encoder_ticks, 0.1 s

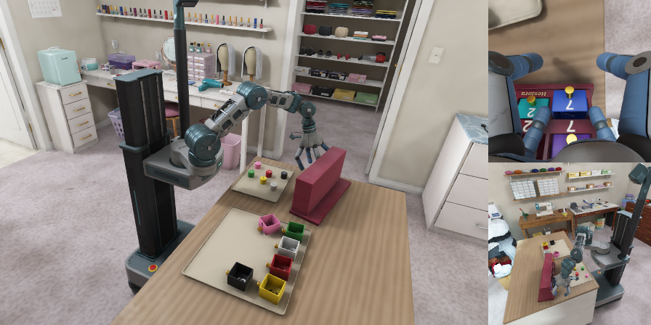R joints 32 -88 46 69 31 55 -4, 582 269 65, 31 -7 -95, 81 55 22, 95, tips 0 -59 157, 60 0 157, 0 55 157, -55 0 157. Torso joints 525. Base. Camera 765 -961 744, -35 79 -50, 90 43 5
2408,1051,2567,2833,2400,2669,2003,95,0,-59,157,60,0,157,0,55,157,-55,0,157,525,0,0,2048

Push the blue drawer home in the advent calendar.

2409,1051,2566,2833,2400,2668,2004,99,0,-59,157,60,0,157,0,59,157,-59,0,157,525,0,0,2048
